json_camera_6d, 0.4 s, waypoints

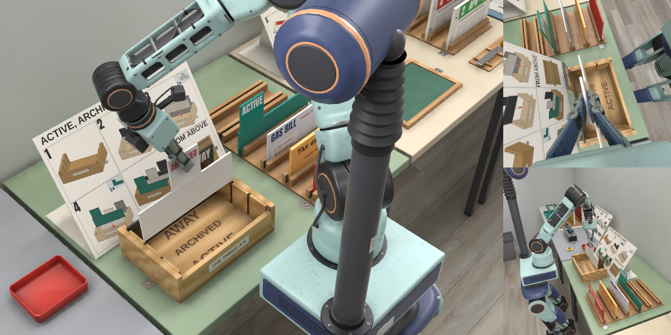R -141 -11 1504, 35 47 81, 72 42 -56, 4. Base. Camera 1237, 0 -73 -68
{"arm": {"position": [-0.141, -0.011, 1.504], "rotation": [0.602, -0.776, 0.186, 0.715, 0.421, -0.557], "gripper": 0.004}, "base": [0.000, 0.000, 0.000]}

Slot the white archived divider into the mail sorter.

{"arm": {"position": [-0.142, -0.004, 1.510], "rotation": [0.602, -0.776, 0.185, 0.715, 0.422, -0.558], "gripper": 0.000}, "base": [0.000, 0.000, 0.000]}
